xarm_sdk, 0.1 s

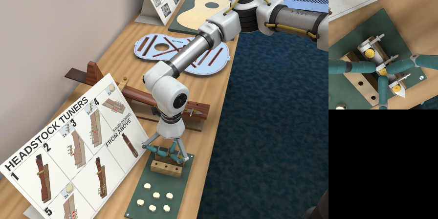R 486 -77 857, 0 0 -100, -85 -52 0, 14, tips 0 -18 167, 10 6 167, -9 5 167. Base. Camera 274 485 1668, 28 -67 -69, -92 -38 0
arm.set_servo_cartesian([485.6, -77.1, 857.0, 180.0, 0.3, -58.5])
arm.set_gripper_position(68)
arm.move_thumb(0.0, -18.5, 166.6)
arm.move_index(10.2, 5.9, 167.1)
arm.move_middle(-8.7, 4.8, 166.9)
base.move(0.0, 0.0, 0.0)

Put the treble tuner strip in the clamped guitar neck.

arm.set_servo_cartesian([485.3, -77.4, 858.9, 180.0, 0.3, -58.5])
arm.set_gripper_position(0)
arm.move_thumb(0.0, -13.3, 164.1)
arm.move_index(3.0, 1.8, 163.3)
arm.move_middle(-2.1, 0.8, 162.9)
base.move(0.0, -0.1, 0.0)
